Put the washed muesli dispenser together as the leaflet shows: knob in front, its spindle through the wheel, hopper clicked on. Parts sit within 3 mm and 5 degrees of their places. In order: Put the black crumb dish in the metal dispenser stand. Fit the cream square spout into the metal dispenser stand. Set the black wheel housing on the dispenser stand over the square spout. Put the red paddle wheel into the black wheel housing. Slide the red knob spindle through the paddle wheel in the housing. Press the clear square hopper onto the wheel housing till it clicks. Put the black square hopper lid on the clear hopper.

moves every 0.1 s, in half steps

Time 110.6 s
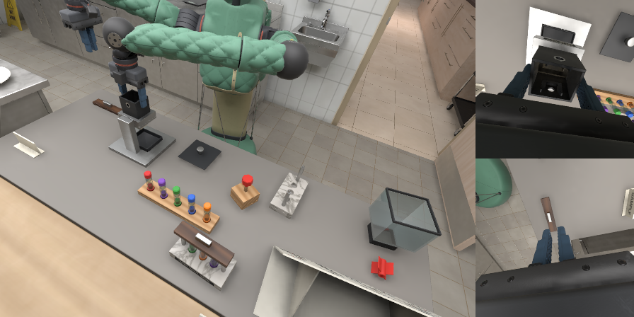C544 R382599473500600500455500411012e323562584 L426623432500600500589500454070e553573442

L503508503
L503506503
L502506501
L501506502
hold
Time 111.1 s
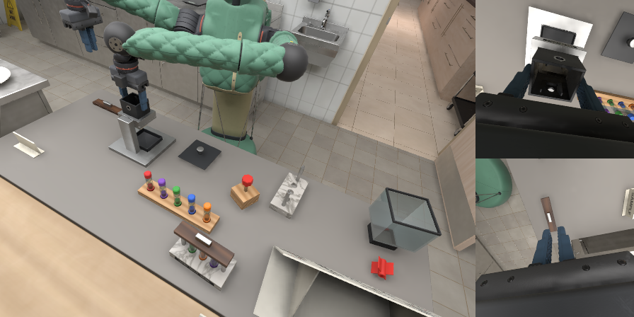C544 R382599473500600500455500411012e323562584 L426625432500600500589500454070e553575442

L503498503
hold
hold
L502498501500500500520
hold
hold
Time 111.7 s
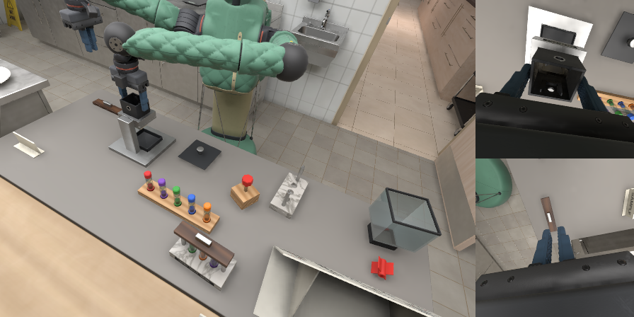C544 R382599473500600500455500411012e323562584 L426625432500600500589500455086e553575442

hold
L503496503
hold
L503480503
L502452501
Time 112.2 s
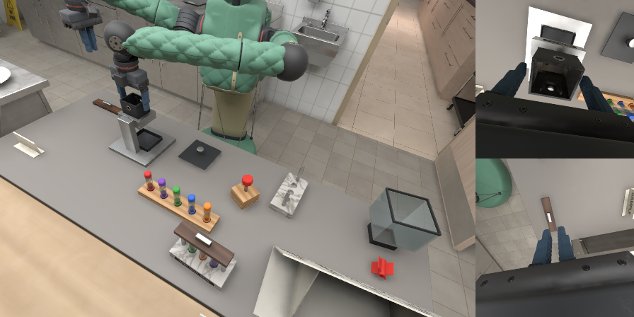C544 R382599473500600500455500411012e323562584 L426623432500600500589500454090e553575442

L502434501
L501438502
L503458503
hold
L502494501
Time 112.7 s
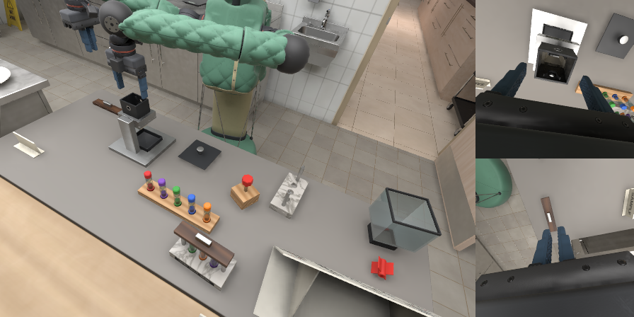C544 R382599473500600500455500411012e323562584 L426613432500600500589500454090e552569444

L502498501
hold
L503496503
hold
L503494503
hold
